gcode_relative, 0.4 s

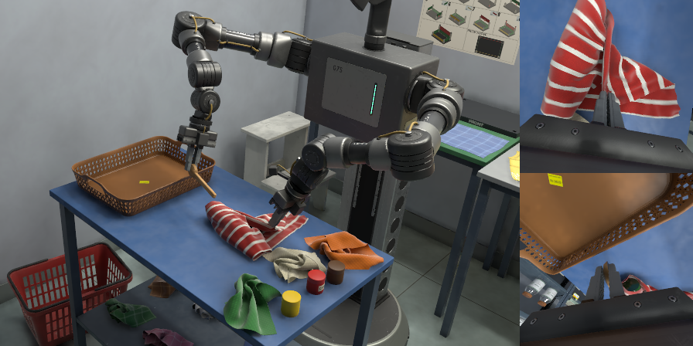R 530 -283 114, 35 10 -93, -90 33 -30, 10. L 491 32 53, 13 -40 -91, -99 1 -14, 2. Base. Camera 1591 918 947, -67 -58 -47, -68 73 7

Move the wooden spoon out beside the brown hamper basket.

T1 G91 G1 X24.6 Y7.8 Z-8.3 A0.0 B1.1 C-15.2 S0.0
T2 G91 G1 X0.0 Y0.0 Z0.0 A0.0 B0.0 C0.0 S0.0
